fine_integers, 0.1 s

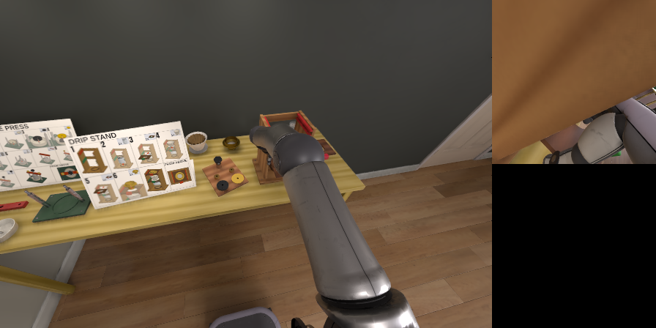R 630 -258 161, 9 -1 -100, 1 -100 2, 65, tips 13 0 105, 18 78 106, 3 77 106, -11 78 102. Base. Head -11 46. Camera 131 -17 698, 68 -14 -72, -20 -98 0
62991,-25768,16086,31238,215,1401,6459,1263,29,10464,1770,7772,10557,294,7725,10554,-1056,7848,10188,0,0,0,-1982,7994

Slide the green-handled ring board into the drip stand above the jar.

62914,-25766,16867,31241,216,1400,6419,1269,50,10468,1714,7849,10545,300,7723,10554,-1052,7918,10226,-2,0,0,-1972,7990
